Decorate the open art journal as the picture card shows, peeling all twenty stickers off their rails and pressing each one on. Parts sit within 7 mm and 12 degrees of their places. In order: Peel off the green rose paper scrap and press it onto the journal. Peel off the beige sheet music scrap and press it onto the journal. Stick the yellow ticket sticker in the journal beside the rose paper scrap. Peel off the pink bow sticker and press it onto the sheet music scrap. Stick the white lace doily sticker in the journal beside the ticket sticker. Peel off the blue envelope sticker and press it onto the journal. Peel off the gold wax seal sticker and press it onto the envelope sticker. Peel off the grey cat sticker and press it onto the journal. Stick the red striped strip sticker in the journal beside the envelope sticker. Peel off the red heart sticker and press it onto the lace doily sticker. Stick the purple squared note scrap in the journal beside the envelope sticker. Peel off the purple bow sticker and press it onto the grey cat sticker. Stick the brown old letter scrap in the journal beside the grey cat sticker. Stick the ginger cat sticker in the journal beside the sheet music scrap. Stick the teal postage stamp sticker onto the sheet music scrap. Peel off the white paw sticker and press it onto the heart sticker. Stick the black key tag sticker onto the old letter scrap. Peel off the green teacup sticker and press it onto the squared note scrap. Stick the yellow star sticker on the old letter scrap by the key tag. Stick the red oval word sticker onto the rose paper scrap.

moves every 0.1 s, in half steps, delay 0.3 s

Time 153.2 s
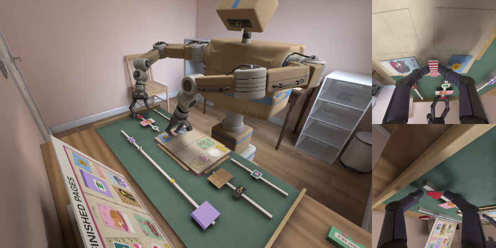C531 R435617475500585447600500500042t500470646i500529647e462538557 L488615430472591532425500434015t500516646i500484646e552535379

Lt500499500i500501500
Rt500506500i500495500 Lt500502500i500498500
R503496500t500502499 Lt500504500i500496500
Rt500503499i500495499 Lt500504500i500496500
Rt500503499 Lt500503500
Lt500502500
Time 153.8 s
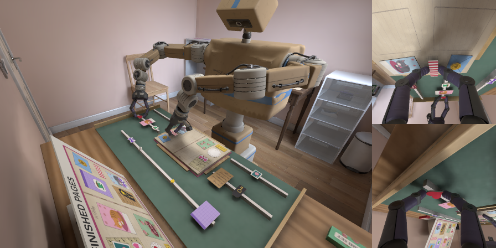C531 R435617475500585447600500500032t500476646i500524647e462538557 L488615430472591532425500434017t500517646i500483647e552535379

hold
L504496502502500499500
L509488506504500495500e498490507
Re498494497 L516486511508500491500e496486505
L522490516510500487500e499500506
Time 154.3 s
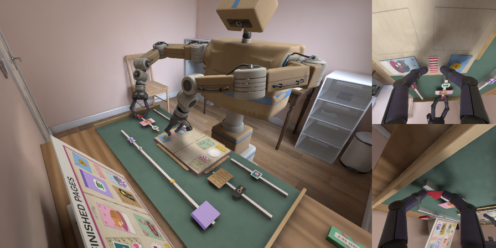C531 R435617475500585447600500500030t500477646i500524647e462538557 L488615430472591532425500434024t500521646i500480647e552535379

R503496500 L521498514510500487500e498508507
L514506509
L507508502503500498500
hold
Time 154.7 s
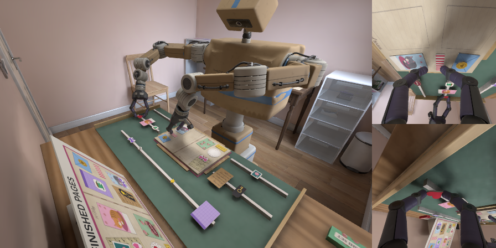C531 R435617475500585447600500499030t500477646i500524647e462537557 L491614432478590537426509434025t500521646i500479647e552533380

hold
R503494500 L503486500t500511500i500490500
R503488500 L505472496t500526500i500479500
R503478500 L509472476t500530500i500474500
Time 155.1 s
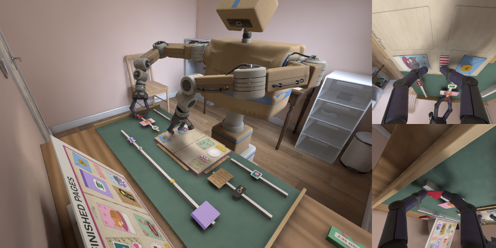C531 R435617476500585447600500499030t500477646i500524647e462537557 L491615433480590539426512434024t500521646i500479647e552535380

R506470495 L516484448498500501500t500518500
R527474480 L522492426
R548486461 L523494415498500501500
R567492447 L524494409498500501500t500499500
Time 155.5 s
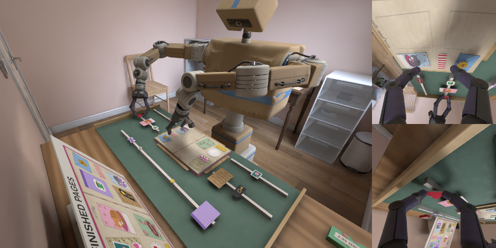C531 R435615476500585447600500499030t500477646i500524647e462537558 L492611430480590539426512434071t500547646i500459647e553533378

R579492438 L524494409497502502500
R585492433 L527494410
R585494433e468498441 L525496411498500501500
R585494433 L524496409498500501500
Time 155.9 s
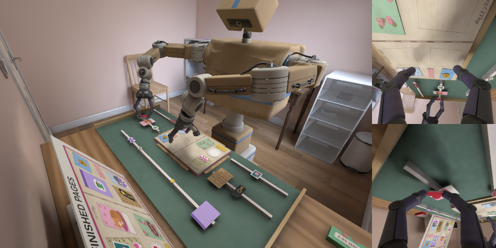C531 R446612467500585447600500499030t500477646i500523647e461537556 L497610412478590538426510434079t500549646i500453647e560531367

R583492435 L524496409497500502500
R586494435 L524496409
R586494435 L525498411500500503500
R585496433e478496381 L525498411500500503500
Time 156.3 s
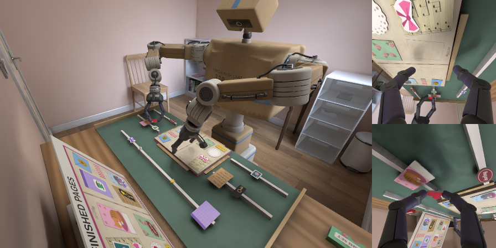C531 R463612454499585447600500499030t500477646i500523647e455537545 L502610394478590536425508434079t500549646i500452647e569530358

R585496431e490492367 L524498409497500502500
R587496432e503492360 L524498409
R586494435e515490361 L524498409497500502500
R585496433e531492362 L526500408
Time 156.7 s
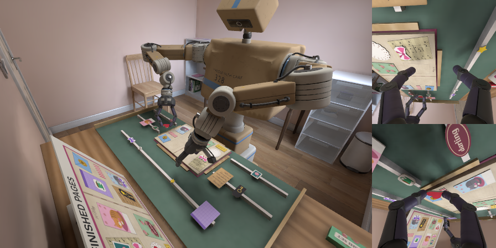C531 R480611440500585447600500499030t500477646i500523647e450537523 L506610375476590536425506434079t500549646i500452647e576529352

R585498433e545488366 L525500411497500502500
R583498435e553490377 L524500412497500502500
R586498435 L524500412497498502500
R586498435 L524500412497498502500
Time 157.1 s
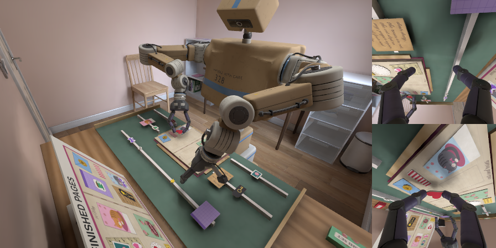C531 R497611426500585447600500499030t500477646i500523647e453534494 L511610356475590534425504434079t500549646i500452647e581528350

R586498435 L523502415
R585500436 L519502423497500502500
R580500440 L515504441
R573498445 L510514467
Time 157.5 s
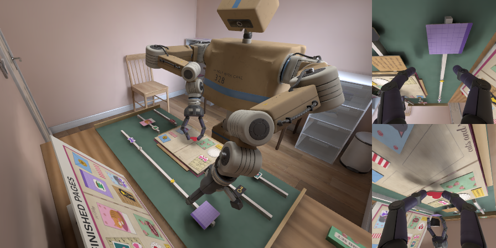C531 R515611412500585447600500499030t500477646i500523647e466533470 L517611337473590533425502433079t500549646i500452647e580529350

R559500455 L506526491
R535510476 L502526503
R512516493 L502520506
R500512503 L500508507
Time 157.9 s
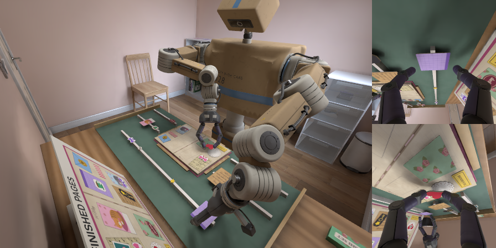C531 R531612400499585448600500499030t500477646i500523647e483534455 L519613325472590532425501434079t500549646i500452647e574535354

hold
hold
L504496505
hold
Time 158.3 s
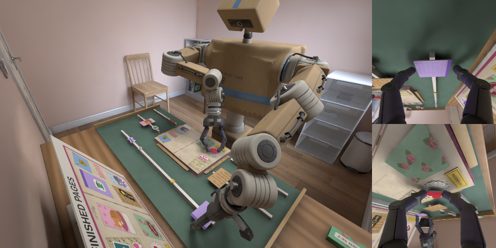C531 R534615398500585447600500499030t500477646i500523647e487537453 L519617326472591532425501434079t500549646i500452647e573539354

hold
L503496508
R498498507e497494502 L503496510
L503494510
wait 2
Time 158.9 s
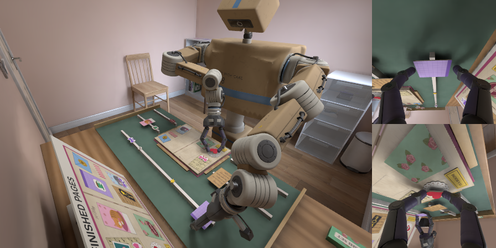C531 R534615398500585447600500500030t500477646i500523647e487537453 L519617326472591532425501434079t500549646i500452647e573539354

hold
L505498504
hold
hold
L504496505
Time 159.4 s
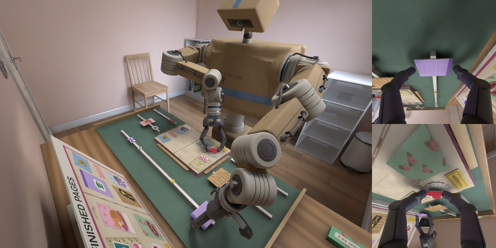C531 R533615398500585447600500500030t500477646i500523647e487536453 L519617326472591532425500434079t500549646i500452647e574538354

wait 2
Rt500502500i500497499 Lt500495500i500505500
Rt500501500i500499500
Rt500499500i500501500
Rt500497500i500504500 Lt500498500i500504500
